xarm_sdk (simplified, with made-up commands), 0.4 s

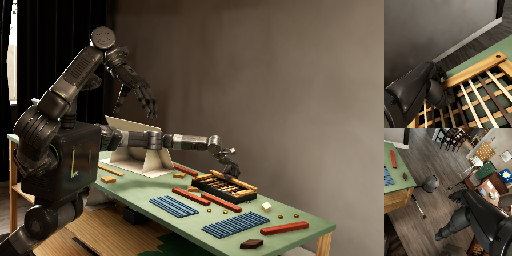R 423 -272 1362, 0 0 -100, 100 0 0, 96, tips 15 -12 123, 21 106 124, 4 106 125, -13 107 122, -28 104 102. L 545 657 906, 11 -7 -99, -49 -87 0, 11, tips 18 -29 107, 18 -63 108, 7 -45 62, -10 -43 56, -22 -42 50. Base. Camera 953 -1423 1572, -29 94 -19, 95 31 7
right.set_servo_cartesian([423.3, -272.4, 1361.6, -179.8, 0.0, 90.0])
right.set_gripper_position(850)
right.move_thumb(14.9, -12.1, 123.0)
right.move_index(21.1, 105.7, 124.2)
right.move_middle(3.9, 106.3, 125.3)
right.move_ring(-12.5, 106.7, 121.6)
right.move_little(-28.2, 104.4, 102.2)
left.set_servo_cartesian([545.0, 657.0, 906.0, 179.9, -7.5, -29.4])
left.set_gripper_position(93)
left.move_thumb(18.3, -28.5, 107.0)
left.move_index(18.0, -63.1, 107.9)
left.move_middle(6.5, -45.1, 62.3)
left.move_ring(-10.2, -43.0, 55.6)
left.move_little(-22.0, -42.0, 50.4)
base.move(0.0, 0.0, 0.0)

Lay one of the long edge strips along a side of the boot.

right.set_servo_cartesian([423.0, -272.3, 1361.6, -179.9, 0.0, 90.0])
right.move_thumb(14.9, -12.0, 123.1)
left.set_servo_cartesian([545.6, 656.6, 903.6, 180.0, -7.6, -29.4])
left.set_gripper_position(0)
left.move_thumb(18.0, -35.0, 103.8)
left.move_index(19.2, -53.4, 102.6)
left.move_middle(6.6, -44.6, 62.5)
left.move_ring(-10.5, -42.4, 56.0)
left.move_little(-21.3, -41.1, 51.0)
base.move(-0.2, 0.1, 0.0)
